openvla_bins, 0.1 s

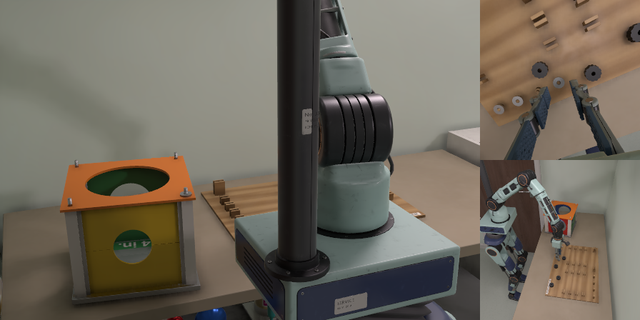R 168 94 1558, 1 94 34, 99 -6 12, 38. Base. Camera 696, -2 -94 -33

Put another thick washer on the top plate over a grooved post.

127 138 132 128 128 128 69 128 128 128
